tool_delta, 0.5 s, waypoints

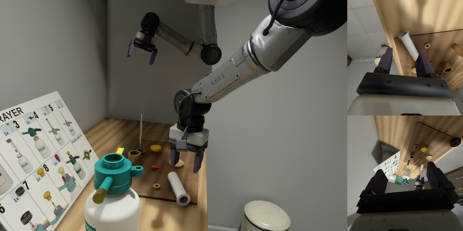R -142 75 1113, -16 91 -39, 92 28 29, 94. L 59 314 599, 0 100 1, -91 -1 42, 56. Base. Camera 450, 2 29 96, 100 -8 0

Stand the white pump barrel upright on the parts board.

R500500500 L512491524500501434500 B500500500
